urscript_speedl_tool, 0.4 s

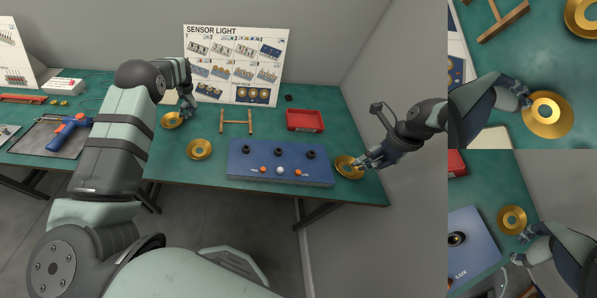R 395 446 263, -55 83 -11, 82 56 13, 26, tips 12 20 104, 20 59 105, 6 58 105, -8 34 55. L -176 525 551, -59 77 -24, -71 -64 -30, 4, tips 12 -31 104, 20 -46 106, 5 -47 105, -8 -34 56. Base. Head 22 54. Camera 547, 0 81 58, 100 0 0

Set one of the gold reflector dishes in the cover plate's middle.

speedl(in_tool([0.000, 0.000, 0.000, 0.00, 0.00, 0.00]), a=5) # right
rq_move(172) # right
set_thumb([0.000, 0.000, 0.000]) # right
set_index([0.000, 0.000, 0.000]) # right
set_middle([0.000, 0.000, 0.000]) # right
set_ring([0.000, 0.000, 0.000]) # right
speedl(in_tool([0.002, 0.031, -0.040, 0.00, 0.03, -0.03]), a=5) # left
rq_move(255) # left
set_thumb([0.005, -0.034, -0.015]) # left
set_index([-0.005, 0.017, -0.008]) # left
set_middle([-0.001, 0.015, -0.009]) # left
set_ring([0.000, 0.000, 0.000]) # left
set_base([0.000, 0.000, 0.000])
set_head([0.00, 0.00])
